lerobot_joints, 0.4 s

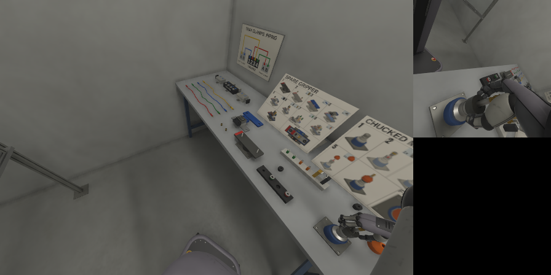R joints 114 8 -46 85 -111 84 22, 432 -336 105, 0 0 -100, 13 99 0, 40, tips 13 13 105, 20 65 105, 6 65 105, -9 34 55. Torso joints 786. Base. Camera 117 39 656, 56 35 -75, 53 -85 0
{"j1.pos": 114.5, "j2.pos": 8.0, "j3.pos": -46.2, "j4.pos": 85.2, "j5.pos": -110.7, "j6.pos": 84.4, "j7.pos": 21.5, "grip.pos": 49, "thumb_x.pos": 12.9, "thumb_y.pos": 13.1, "thumb_z.pos": 104.6, "index_x.pos": 20.4, "index_y.pos": 65.5, "index_z.pos": 105.5, "middle_x.pos": 5.6, "middle_y.pos": 65.5, "middle_z.pos": 105.5, "ring_x.pos": -8.7, "ring_y.pos": 34.2, "ring_z.pos": 55.1, "t1.pos": 786.1, "forward.pos": 0.0, "left.pos": 0.0, "turn_left.pos": 0.0}

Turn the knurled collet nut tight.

{"j1.pos": 107.0, "j2.pos": 3.7, "j3.pos": -45.4, "j4.pos": 68.6, "j5.pos": -134.4, "j6.pos": 94.6, "j7.pos": -8.3, "grip.pos": 49, "thumb_x.pos": 12.8, "thumb_y.pos": 13.4, "thumb_z.pos": 104.6, "index_x.pos": 20.4, "index_y.pos": 66.3, "index_z.pos": 105.5, "middle_x.pos": 5.6, "middle_y.pos": 65.6, "middle_z.pos": 105.5, "ring_x.pos": -8.7, "ring_y.pos": 34.2, "ring_z.pos": 55.2, "t1.pos": 786.1, "forward.pos": -0.1, "left.pos": 0.0, "turn_left.pos": 0.0}
